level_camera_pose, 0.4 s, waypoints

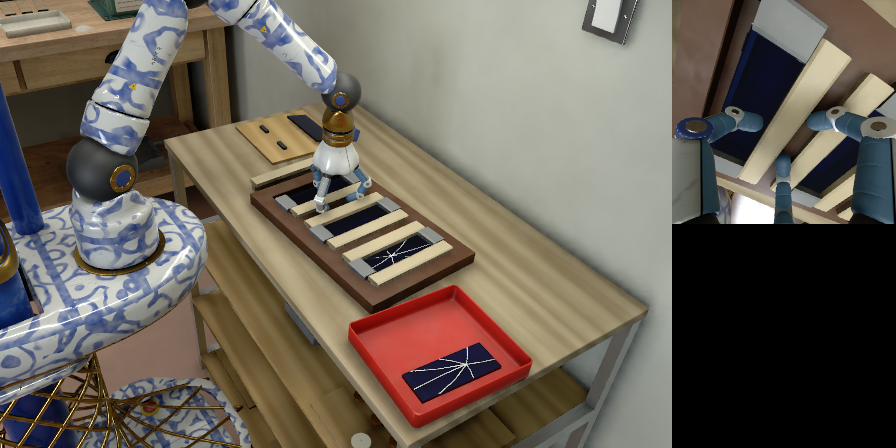R 17 723 1058, -3 100 5, 59 6 -80, 54, tips 0 -33 134, 31 18 134, -32 17 134. Base. Camera 1592, 2 59 80, 100 -3 0
R504681515497600505559506420054t500500500i500500500m500500500 B500500500

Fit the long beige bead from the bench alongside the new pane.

R497674523497600504559505420051i498500500m503499500
